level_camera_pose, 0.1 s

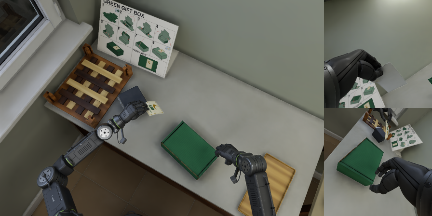R 257 1161 243, 2 100 -3, -64 4 76, 32, tips 13 17 105, 18 62 105, 4 62 105, -11 63 102, -23 64 92. L -70 1128 455, 76 47 44, -34 87 -35, 0, tips 13 -36 103, 18 -44 105, 4 -46 104, -10 -44 101, -23 -43 92. Base. Camera 1316, 0 93 38, 100 0 0
R564790311502600497436504576032t500500500i500500500m500500500r500500500l500500500 L482782364576547544466587465000t500500500i500500500m500500500r500500500l500500500 B500500500

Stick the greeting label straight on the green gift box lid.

Ri499500500m500499500 L496782355574549547466587464000t500493497i499509496m499503499
